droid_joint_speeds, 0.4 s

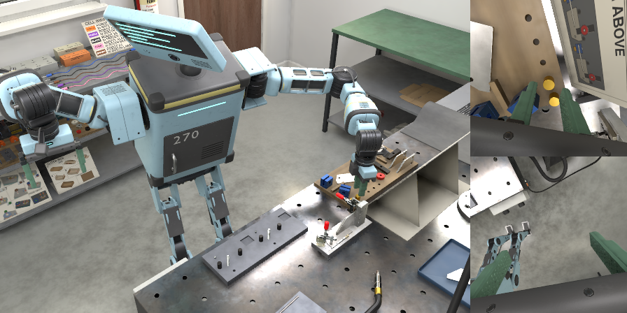R joints 26 122 13 98 126 -103 14, 337 -482 426, 0 0 -100, 0 -100 0, 110. L joints 93 73 -87 99 84 -80 98, 445 450 64, 0 0 -100, 95 -32 0, 32. Torso joints 471. Base. Camera 1329 -505 1125, -71 37 -59, 48 88 -2

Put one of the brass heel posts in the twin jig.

[0.00, 0.00, 0.00, 0.00, 0.00, 0.00, 0.00, 0.00, -0.04, -0.01, -0.01, -0.02, -0.02, 0.05, 0.00, 0.70, 0.000, 0.000, 0.000, 0.000]
